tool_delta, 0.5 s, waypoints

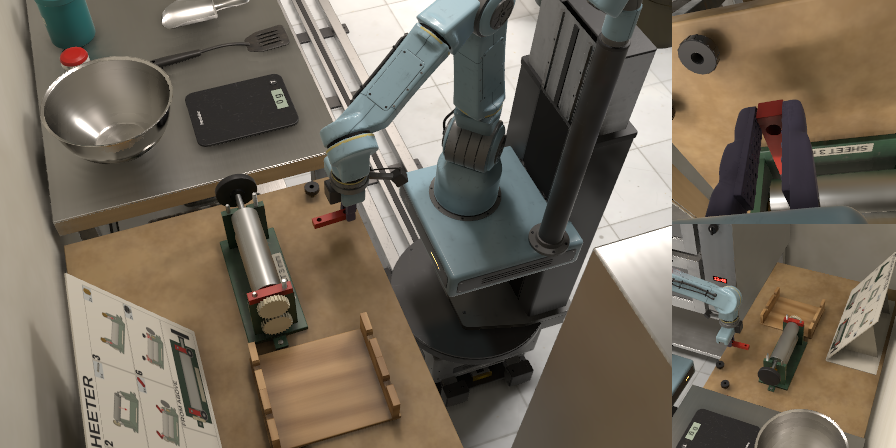R -2 1104 885, -1 100 0, 36 1 -93, 15. Camera 1197, -2 79 61, 100 2 0

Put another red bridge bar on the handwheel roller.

R417468426500501503493
